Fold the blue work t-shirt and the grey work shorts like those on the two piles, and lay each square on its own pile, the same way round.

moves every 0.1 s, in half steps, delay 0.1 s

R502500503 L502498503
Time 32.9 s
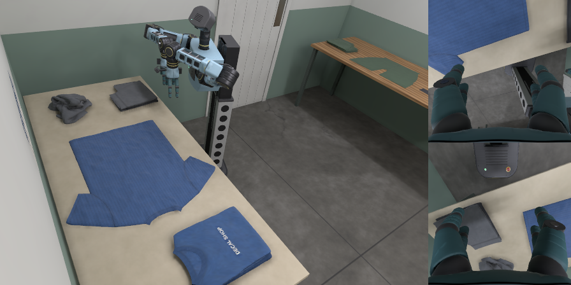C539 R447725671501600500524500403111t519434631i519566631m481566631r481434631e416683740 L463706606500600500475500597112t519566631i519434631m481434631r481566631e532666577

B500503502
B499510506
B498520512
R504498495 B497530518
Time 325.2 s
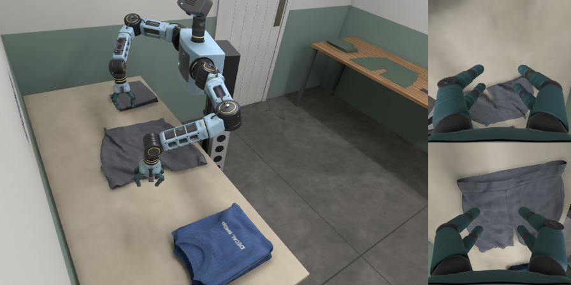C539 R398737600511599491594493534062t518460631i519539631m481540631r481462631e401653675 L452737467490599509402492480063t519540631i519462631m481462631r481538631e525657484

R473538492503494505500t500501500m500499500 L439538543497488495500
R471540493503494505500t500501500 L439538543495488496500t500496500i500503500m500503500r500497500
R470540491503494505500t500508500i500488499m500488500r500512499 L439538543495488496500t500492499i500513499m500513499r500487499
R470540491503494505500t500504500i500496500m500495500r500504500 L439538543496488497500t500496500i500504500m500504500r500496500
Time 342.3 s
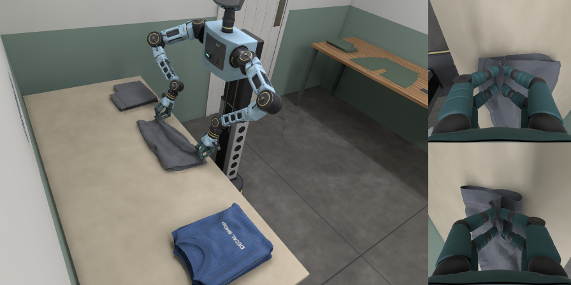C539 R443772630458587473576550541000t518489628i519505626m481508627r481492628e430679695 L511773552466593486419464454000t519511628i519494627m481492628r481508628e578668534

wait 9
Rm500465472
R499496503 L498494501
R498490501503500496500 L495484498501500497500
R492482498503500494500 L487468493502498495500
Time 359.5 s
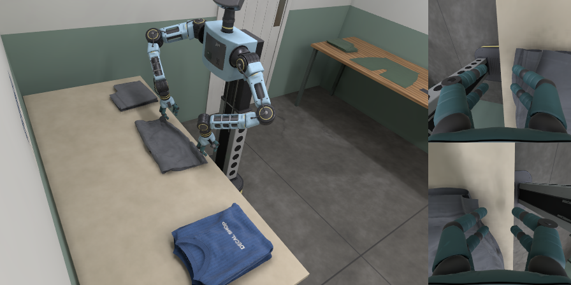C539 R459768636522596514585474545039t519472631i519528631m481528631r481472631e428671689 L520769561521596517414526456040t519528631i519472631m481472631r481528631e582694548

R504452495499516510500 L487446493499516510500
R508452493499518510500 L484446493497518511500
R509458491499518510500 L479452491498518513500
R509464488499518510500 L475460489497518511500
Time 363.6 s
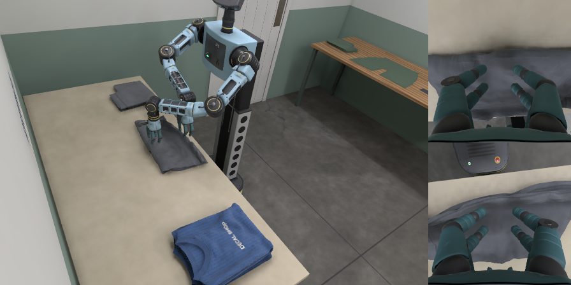C539 R485764587500600500545500411041t519471631i519529631m481529631r481471631e452680650 L444764567500600500455500589042t519529631i519471631m481471631r481529631e520698560

R490534499 L500536504
R491536500 L500538504
R493534499 L499536503
R497534502 L499534503498500501500
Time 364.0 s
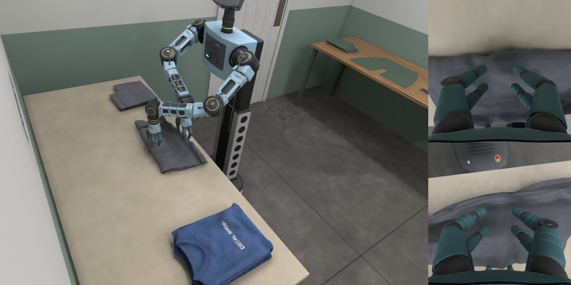C539 R483769586500600500545500411041t519471631i519529631m481529631r481471631e455683650 L444770567500600500455500589042t519529631i519471631m481471631r481529631e519699562

R499532503 L499532503
R502532503 L499530503
R505530504e516510496 L501528502
R507530505 L501528502
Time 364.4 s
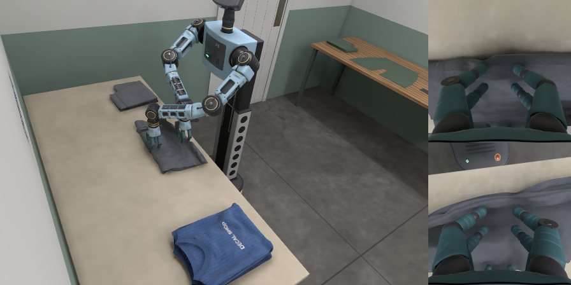C539 R483774586500600500545500411041t519471631i519529631m481529631r481471631e456686650 L444775567500600500455500589042t519529631i519471631m481471631r481529631e518699564

R510528506 L501526502
R511528508 L501524502
R511522508 L501520502
R511518508 L501516502
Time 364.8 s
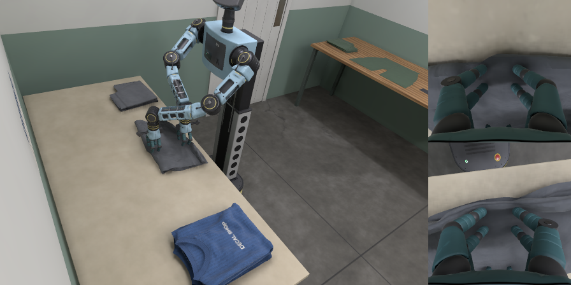C539 R484780587500600500545500411041t519471631i519529631m481529631r481471631e460688649 L444779567500600500455500589041t519529631i519472631m481471631r481529631e516700567

Li500499500
Lt500501500
Ri500501500
Rm500501500 Lm500499500r500501500
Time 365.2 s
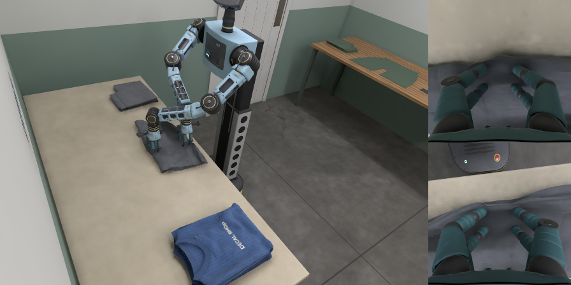C539 R485781588500600500545500411041t519471631i519528631m481528631r481471631e460688649 L443780567500600500455500589041t519528631i519471631m481471631r481528631e516699567

Li500499500
hold
Rt500504500i500493499m500493499r500507499 Lt500496499i500506499m500507499r500494499
Rt500513497i500480495m500479494r500521494 Lt500488497i500519495m500519495r500481495
Rt500522493i500468488m500467487r500533487 Lt500480494i500530489m500530489r500470489
Rm500473489r500528489 Lt500482494i500526490m500526490
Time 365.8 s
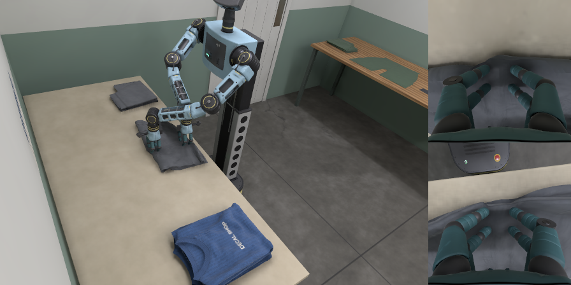C539 R485781588500600500545500411014t519483628i519513627m481512627r481488627e460689649 L443781567500600500455500589017t519518628i519486627m481486627r481514627e515700568

R501502502t500509498i500488496m500489497r500511497 L503502501t500491498i500512497m500512497r500488497
Rt500502501i500500502m500497501r500504500 Lt500497501i500499503m500502501r500497501
Rt500500502i500503503m500500502r500500501 Lt500500502i500496504m500499502r500500502
Rt500499502i500504503m500502502r500499502 Lt500500502i500495504m500498502r500501502
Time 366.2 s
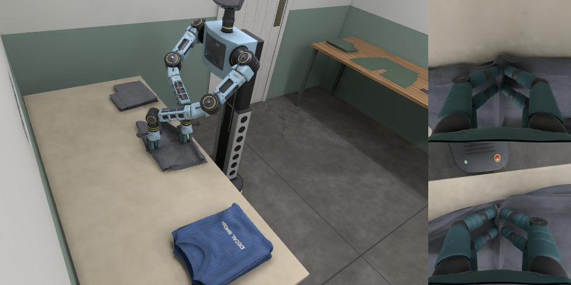C539 R485781588500600500545500411003t519488628i519507626m481509627r481491627e460689649 L443781567500600500455500589003t519513628i519494626m481491627r481509627e516700567

Rt500498502i500504503m500503502r500498502 Lt500502502i500495503m500498502r500502502
Rt500494502i500508503m500507503r500493503 Lt500505501i500491503m500493502r500507502
Rt500490502i500513503m500512503r500488503 Lt500510502i500486504m500488503r500512503
Rt500489502i500514503m500513503r500487503 Lt500511502i500486503m500487503r500513503
Rt500490502i500513503m500513502r500487502 Lt500510502i500487502m500488502r500513502
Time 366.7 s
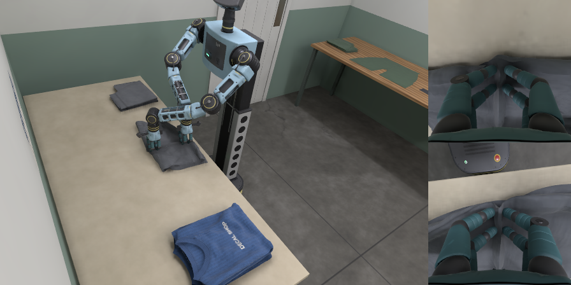C539 R485781588500600500545500411017t519483630i519516629m481515630r481485630e460689649 L443781567499600500455500589017t518518630i519484630m481484630r481515630e516700567

Rt500491502i500511502m500512502r500488502 Lt500509501i500489501m500490501r500512501
Rt500493501i500510501m500510501r500489501 Li500491501m500491501r500511501
Rt500494501i500509501m500508501r500490501 Lt500506501i500493501m500492501r500509501
Rt500503499i500496499m500496499r500504499 Lt500497500i500506499m500506499r500494499
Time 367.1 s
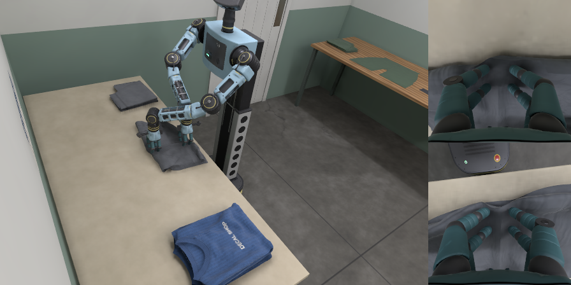C539 R486781588500600500545500411032t519475631i519524631m481525631r481476631e460689649 L444781567499600500455500589034t518524630i519474631m481475631r481524630e516699567

Rt500514496i500479494m500480494r500521494 Lt500484495i500526491m500525491r500474491
Rt500525490i500463483m500464483r500537483 Lt500473488i500542478m500541478r500459478
Rt500529486i500458474m500458474r500542474 Lt500472486i500540475m500540475r500460475
Rt500518492i500474485m500474485r500526485 Lt500484493i500522488m500525486r500474486
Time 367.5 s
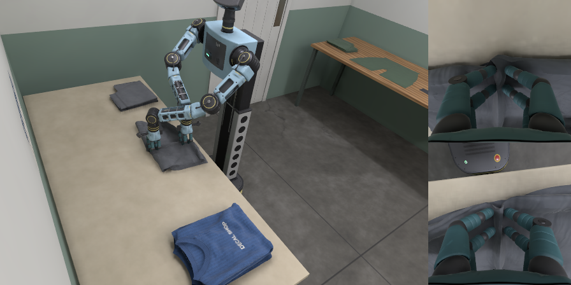C539 R485781588500600500545500411002t519489627i519507625m481509626r481491626e460689649 L443781567500600500455500589000t518511626i519494624m481491626r481509626e516700568

Rt500512496i500484492m500482492r500519491 Lt500490497i500514494m500518492r500482492
Rt500506499i500492497m500490497r500511496 Lt500495500i500506499m500510497r500490497
Rt500503500i500495499m500494498r500507498 Lt500497500i500502500m500506498r500494498
Rt500500501i500499501m500498500r500503500 Lt500500501i500499502m500502500r500497500
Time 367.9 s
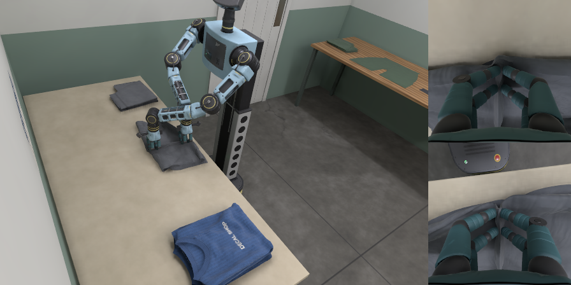C539 R485781588500600500545500411003t519488628i519507627m481509627r481491628e460689649 L443781567500600500455500589002t518511628i519493627m481491628r481509628e516700567

Rt500495502i500506503m500505502r500495502 Lt500505502i500492503m500495502r500505502
Rt500492503i500512504m500510504r500490503 Lt500508503i500488504m500490503r500510503
Rt500492503i500512504m500511504r500489503 Lt500509503i500487504m500489503r500511503
Rt500492502i500512503m500511503r500489503 Lt500508503i500488504m500490503r500511503
Rt500496502i500508502m500507502r500493502 Lt500503502i500496502m500497502r500504502
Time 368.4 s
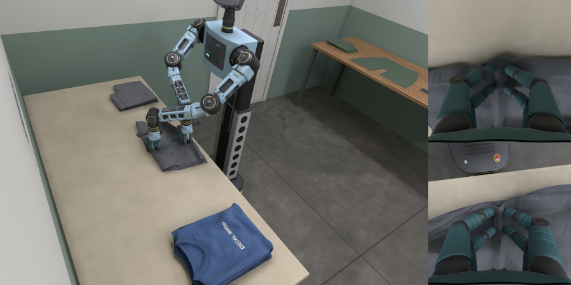C539 R485781588500600500545500411017t519483630i519516630m481516630r481483630e460689649 L444781567499600500455500589018t518517630i519483630m481483630r481516630e516699567

Rt500497502i500506502r500495502 Lt500501501i500499501m500499501r500501501
Rt500503499i500495499m500495499r500505499 Lt500495498i500509497m500508497r500491497
Rt500510496i500484494m500484494r500516494 Lt500490496i500516494m500515494r500485494
Rt500516493i500474488m500474488r500525488 Lt500490496i500517494m500516494r500484494
Rt500522488i500466479m500466479r500533479 Lt500485493i500523488m500522489r500478489
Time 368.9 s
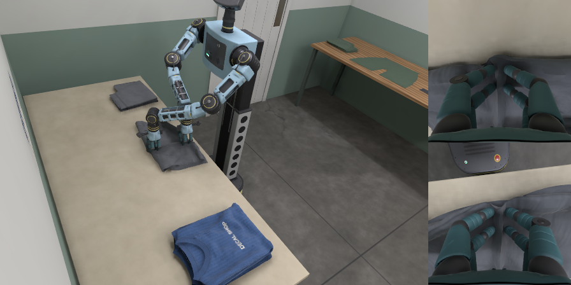C539 R485781588500600500545500411006t519488629i519510628m481510628r481490628e460689649 L443781567500600500455500589005t518511629i519491628m481490628r481509628e516700568

Rt500518491i500474484m500472483r500528483 Lt500486494i500519490m500521489r500478489
Rt500515493i500478487m500476486r500525486 Lt500489495i500515492m500517491r500482491
Rt500523487i500468477m500467475r500534475 Lt500481491i500525484m500528483r500472482
Rt500525485i500466474m500464472r500537472 Lt500478488i500530479m500532478r500468477
Ri500466473m500464471r500537471 Lt500475485i500533474m500536473r500464472
Lt500474483i500535472m500537471r500463470
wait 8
R501496502 L503496501
R501488502 L503488501
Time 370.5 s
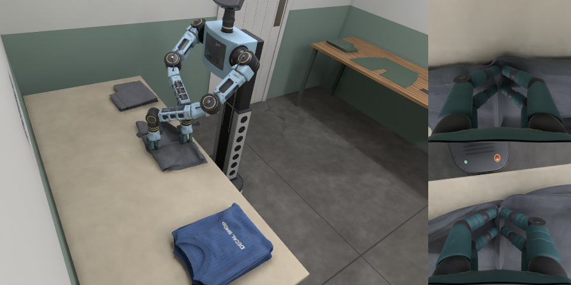C539 R485781588500600500545500411000t518490628i519507627m481508628r481491628e460689649 L443781567500600500455500589000t518509628i519493627m481491628r481508628e516700567

R501478502 L502476499
R501468502 L501466502
R502460503 L501460502
R502458503 L501458502e506498490
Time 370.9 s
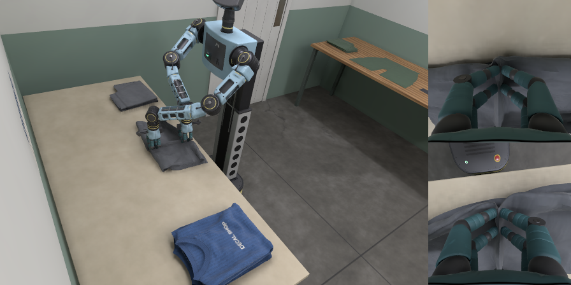C539 R485778588500600500545500411000t518490628i519506627m481508628r481491628e459687650 L443777567500600500455500589000t518509628i519493627m481491628r481508628e517699566

R502458503 L501458502
R502458503 L501458502
R502458503 L500458500
R502460503 L498458501
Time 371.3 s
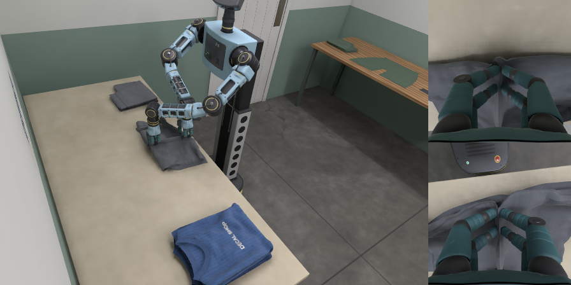C539 R485770588500600500545500411000t518490628i519506627m481508628r481491628e454683650 L443770567500600500455500589000t518509628i519493627m481491628r481508628e519699563

R501464502 L499462503
R501472502e490482499 L501470502
R501482502 L501482502
hold
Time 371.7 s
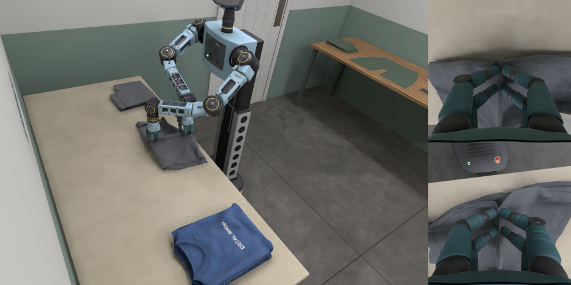C539 R485765588500600500545500411000t518490628i519506627m481508628r481491628e453681650 L443765567500600500455500589000t518509628i519493627m481491628r481508628e519698561

L501496502
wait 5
R502504503 L501502502
R502508503 L501508502
R502516503 L502516503
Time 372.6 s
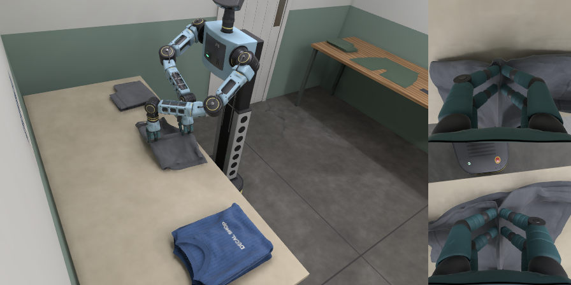C539 R485765588500600500545500411000t518490628i519506627m481508628r481491628e453681650 L443765567500600500455500589000t518509628i519493627m481491628r481508628e519698561

R502522503 L502522503
R505526504 L502526503
R505528504 L503526501
R503528505 L503528501
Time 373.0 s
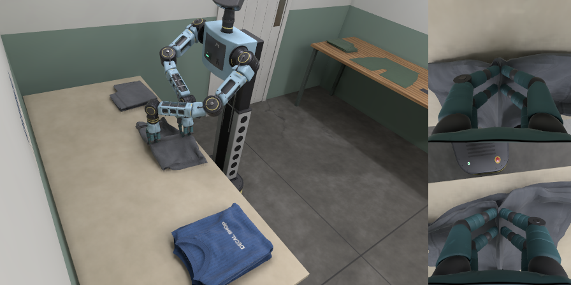C539 R486769588500600500545500411000t518490628i519506627m481508628r481491628e454683650 L443769567500600500455500589000t518509628i519493627m481491628r481508628e518699563

R504528503 L502528503
R502528503 L502528503
R504528503 L502526503
R502524503 L502522503
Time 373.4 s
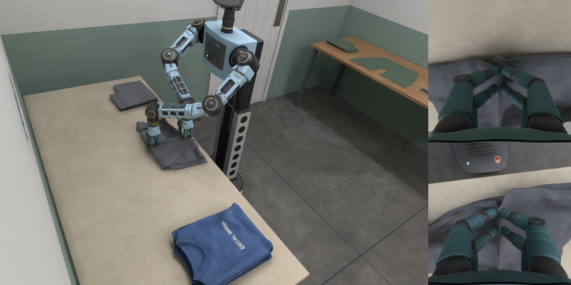C539 R486774588500600500545500411000t518490628i519506627m481508628r481491628e456685650 L443774567500600500455500589000t518509628i519493627m481491628r481508628e518699564

R502518503t500524486i500468475m500466473r500535473 L501518502
R502510503t500521489i500471480m500469478r500532478 L501510502
Rt500519490i500473482m500471480r500530480
Rt500513494i500481489m500478488r500522487
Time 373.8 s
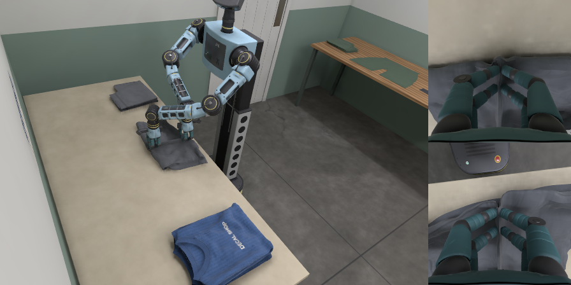C539 R486777588500600500545500411000t518490628i519507627m481508628r481491628e457687650 L443776567500600500455500589000t518509628i519493627m481491628r481508628e517700565

Rt500501500i500498499m500496498r500505498
Rt500492503i500511504m500509503r500492503
Rt500491503i500513504m500512503r500490503
Rt500491503i500514504m500513504r500489503
R501500502t500496501i500507502m500507502r500494501
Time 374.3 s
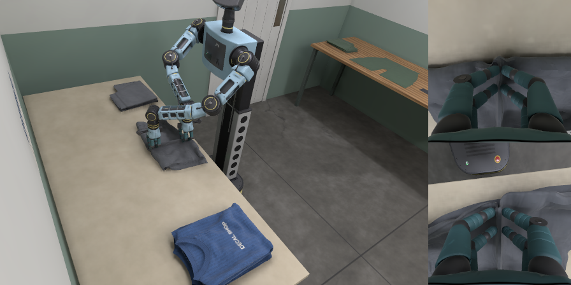C539 R486777588500600500545500411017t518483631i519516630m481516630r481484631e457687650 L443777567500600500455500589000t518509628i519493627m481491628r481508628e517700565

Rt500499500i500502500m500502500r500498500
Rt500497500i500503500m500503500r500496500
Rt500497500
Rm500503500r500497500
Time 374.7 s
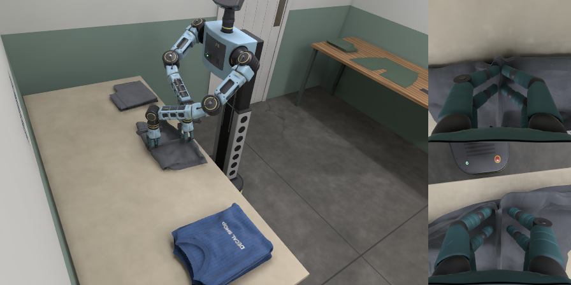C539 R486777588500600500545500411026t518479632i519521631m481521631r481479631e458687650 L443777567500600500455500589000t518509628i519493627m481491628r481508628e517700565

hold
Rt500497500i500504500m500504500r500496500
Rr500497500
hold
hold
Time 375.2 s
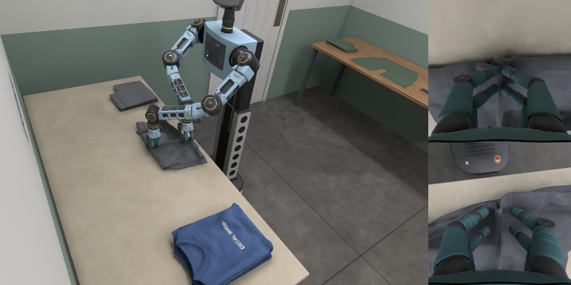C539 R486777588500600500545500411035t518474632i519526632m481526631r481474631e458687650 L443777567500600500455500589000t518509628i519493627m481491628r481508628e517700565

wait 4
R501490502
R502482503500502500500
R502470503500506500500
R502462503500508500500
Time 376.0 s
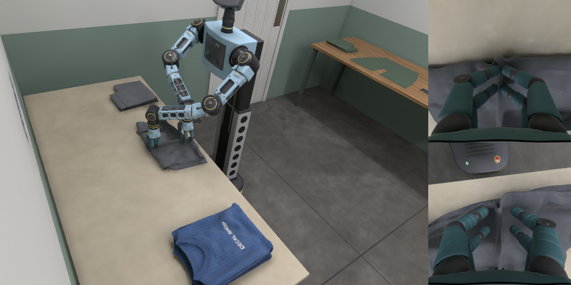C539 R486775588500600500544500410035t518474632i519526632m481526631r481474631e457686650 L443777567500600500455500589000t518509628i519493627m481491628r481508628e517700565

R502460503500508500500e482476501
R502462503500510500500
R502470503500518500500
R502478503500526500500
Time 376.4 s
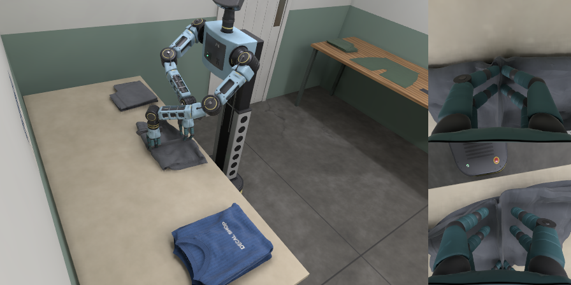C539 R487769588500600500540500408035t518474632i519526632m481526631r481474631e454683650 L443777567500600500455500589000t518509628i519493627m481491628r481508628e517700565

R502486503500536500500
R502490503500542500500
R502490503500546500500
R502490503500546500500
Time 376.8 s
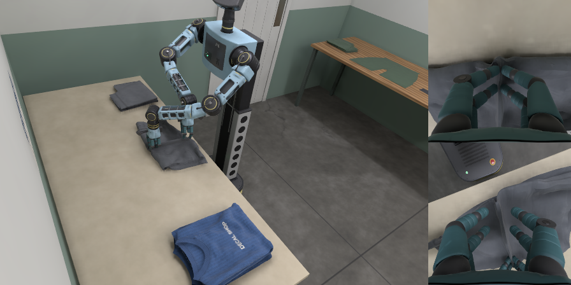C539 R487767589500600500521500402035t518474632i519526632m481526631r481474631e453682651 L443777567500600500455500589000t518509628i519493627m481491628r481508628e517700565

R503492505500548500500
R505492504499548498500e496500505
R504492503497548499500
R504492503498546501500
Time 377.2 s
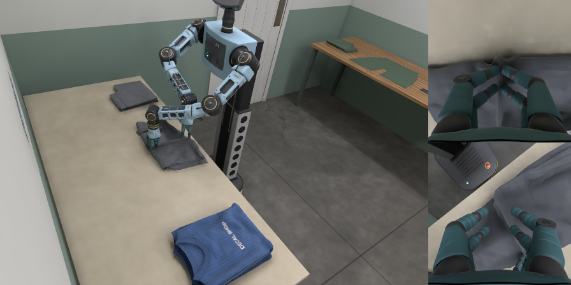C539 R487765589500600500491500400035t518474632i519526632m481526631r481474631e453683651 L443777567500600500455500589000t518509628i519493627m481491628r481508628e517700565

R504494503500546500500
R504494503500546500500
R502494503500548500500
R502494503500548500500
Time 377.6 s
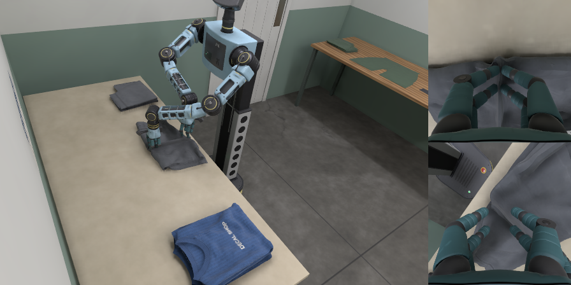C539 R487765589500600500465500406035t518474632i519526632m481526631r481474631e453684652 L443777567500600500455500589000t518509628i519493627m481491628r481508628e517700565

R504496503500548500500
R504496503500548500500
R505496504500546500500e501502502
R504496503500546500500
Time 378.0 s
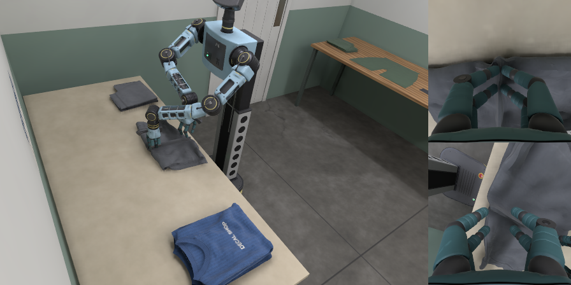C539 R488764589500600500441500419035t518474632i519526632m481526631r481474631e453685653 L443777567500600500455500589000t518509628i519493627m481491628r481508628e517700565

R504496503498546501500
R504498503498548501500
R504498503498548501500
R503498505500546500500
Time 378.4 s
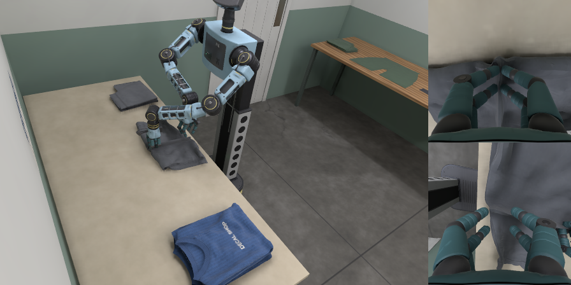C539 R488764589500600500422500437035t518474632i519526632m481526631r481474631e453686653 L443777567500600500455500589000t518509628i519493627m481491628r481508628e517699565

R503498505500540500500
R502498503499532498500
hold
R501500502500510500500
